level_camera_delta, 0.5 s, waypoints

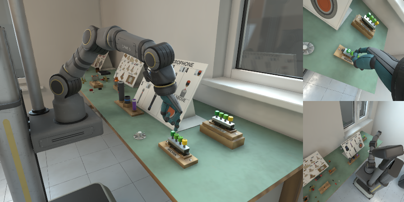R 33 270 533, -41 91 -11, 87 42 24, 0, tips 27 65 79, 24 93 102, 4 34 53. Base. Camera 379, 0 33 94, 100 1 0

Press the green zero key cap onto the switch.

R493498514500500500500t500500500i500500500m500500500 B500500500
